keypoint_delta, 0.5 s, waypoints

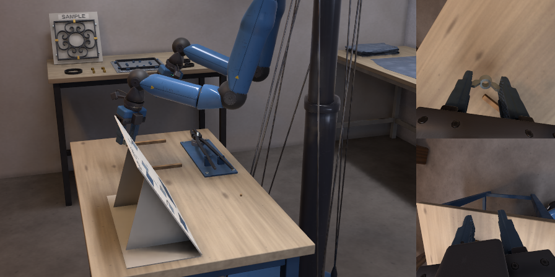R -199 592 2184, -40 91 7, 83 33 46, 40. L -292 644 1780, -25 97 5, 71 15 69, 42. Base. Camera 747, 0 34 94, 100 0 0

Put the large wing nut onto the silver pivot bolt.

R500500500 L636495628525499493521508529 B500500500
